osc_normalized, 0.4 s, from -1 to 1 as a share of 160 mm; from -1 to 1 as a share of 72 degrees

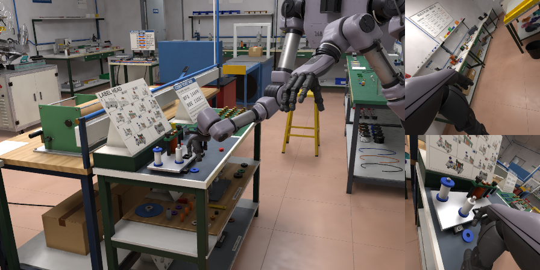R 458 -333 870, 7 -1 -100, -22 -98 0, 32, tips 15 14 110, 24 78 111, 5 44 74, -11 40 66, -27 38 59. L 438 231 1196, 13 16 -98, -99 11 -12, 96, tips 15 12 123, 26 -105 124, 5 -106 125, -16 -106 122, -40 -102 103. Base. Camera 1144 921 1424, -48 -83 -30, -86 51 -2

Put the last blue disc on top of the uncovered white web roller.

[-0.115, -0.159, -0.165, -0.003, 0.001, -0.186, 0.33, 0.000, 0.000, 0.000, 0.000, 0.000, 0.000, 0.000, 0.000, 0.000, 0.000, 0.000, 0.000, 0.000, 0.000, 0.000, 0.000, 0.000, 0.000, 0.000, 0.000, 0.000, -1.00, 0.000, 0.000, 0.000, 0.000, 0.000, 0.000, 0.000, 0.000, 0.000, 0.000, 0.000, 0.000, 0.000, 0.000, 0.000, 0.000, 0.000, 0.000]
